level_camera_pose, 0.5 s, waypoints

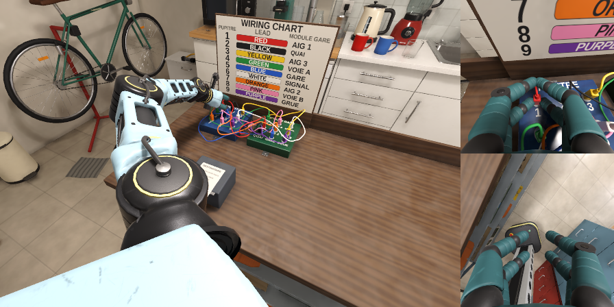R 430 339 -204, 0 100 0, 18 0 -98, 25, tips 19 -20 131, 19 20 131, -19 20 131, -19 -20 131. L -31 465 816, 43 60 68, 84 0 -54, 0, tips 18 4 131, 19 -7 131, -19 -11 130, -19 11 131. Base. Head 66 44. Camera 534, 0 69 73, 100 0 0
R608585199500600500518500402025t500500500i500500500m500500500r500500500 L492616454543560568584500446000t500500500i500500500m500500500r500500500 B500500500 E500500

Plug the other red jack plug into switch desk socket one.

R608585200500600500518500402025i500501500 L488608445543560568585500447026t500516500i500486500m500490501r500513501 E499500
